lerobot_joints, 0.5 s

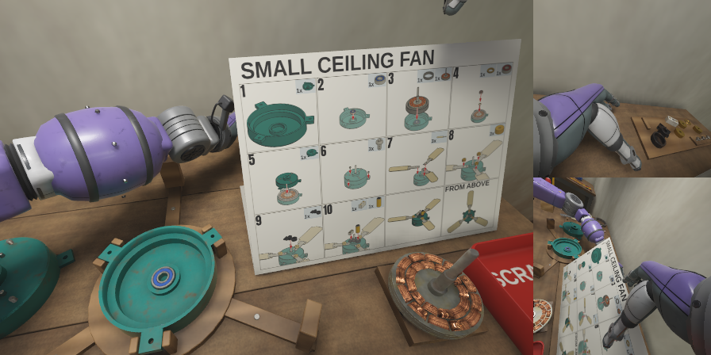R joints 149 70 -69 88 116 -99 -22, 462 -330 320, 0 0 -100, 61 79 0, 96, tips 15 -12 123, 21 106 124, 4 106 125, -13 107 122. L joints 116 20 -97 76 54 -18 101, 670 -117 43, 0 -82 -57, -100 -1 0, 72, tips 15 12 123, 15 -105 124, 6 -43 74, -10 -41 66. Torso joints 288. Base. Head -11 43. Camera 203 -16 374, 71 -14 -69, -19 -98 0
{"right_j1.pos": 148.6, "right_j2.pos": 70.1, "right_j3.pos": -69.5, "right_j4.pos": 87.9, "right_j5.pos": 116.3, "right_j6.pos": -98.8, "right_j7.pos": -21.6, "right_grip.pos": 100, "right_thumb_x.pos": 14.9, "right_thumb_y.pos": -12.0, "right_thumb_z.pos": 123.1, "right_index_x.pos": 21.1, "right_index_y.pos": 105.6, "right_index_z.pos": 124.2, "right_middle_x.pos": 3.9, "right_middle_y.pos": 106.3, "right_middle_z.pos": 125.3, "right_ring_x.pos": -12.5, "right_ring_y.pos": 106.7, "right_ring_z.pos": 121.6, "left_j1.pos": 116.1, "left_j2.pos": 20.0, "left_j3.pos": -96.8, "left_j4.pos": 76.3, "left_j5.pos": 54.1, "left_j6.pos": -18.5, "left_j7.pos": 100.6, "left_grip.pos": 75, "left_thumb_x.pos": 14.6, "left_thumb_y.pos": 12.4, "left_thumb_z.pos": 122.9, "left_index_x.pos": 15.0, "left_index_y.pos": -105.3, "left_index_z.pos": 123.7, "left_middle_x.pos": 6.5, "left_middle_y.pos": -43.3, "left_middle_z.pos": 74.4, "left_ring_x.pos": -9.8, "left_ring_y.pos": -40.5, "left_ring_z.pos": 65.9, "t1.pos": 287.5, "forward.pos": 0.0, "left.pos": 0.0, "turn_left.pos": 0.0, "pan.pos": -10.8, "tilt.pos": 43.4}

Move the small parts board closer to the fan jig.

{"right_j1.pos": 148.6, "right_j2.pos": 70.1, "right_j3.pos": -69.4, "right_j4.pos": 87.9, "right_j5.pos": 116.3, "right_j6.pos": -98.8, "right_j7.pos": -21.6, "right_grip.pos": 100, "right_thumb_x.pos": 14.9, "right_thumb_y.pos": -12.0, "right_thumb_z.pos": 123.1, "right_index_x.pos": 21.1, "right_index_y.pos": 105.6, "right_index_z.pos": 124.2, "right_middle_x.pos": 3.9, "right_middle_y.pos": 106.3, "right_middle_z.pos": 125.3, "right_ring_x.pos": -12.6, "right_ring_y.pos": 106.7, "right_ring_z.pos": 121.6, "left_j1.pos": 112.6, "left_j2.pos": 15.1, "left_j3.pos": -93.6, "left_j4.pos": 72.3, "left_j5.pos": 49.1, "left_j6.pos": -19.6, "left_j7.pos": 102.3, "left_grip.pos": 75, "left_thumb_x.pos": 14.7, "left_thumb_y.pos": 12.7, "left_thumb_z.pos": 122.9, "left_index_x.pos": 14.9, "left_index_y.pos": -105.5, "left_index_z.pos": 124.2, "left_middle_x.pos": 6.5, "left_middle_y.pos": -43.2, "left_middle_z.pos": 74.3, "left_ring_x.pos": -9.8, "left_ring_y.pos": -40.6, "left_ring_z.pos": 65.1, "t1.pos": 287.5, "forward.pos": -0.1, "left.pos": 0.2, "turn_left.pos": 0.0, "pan.pos": -10.9, "tilt.pos": 43.4}
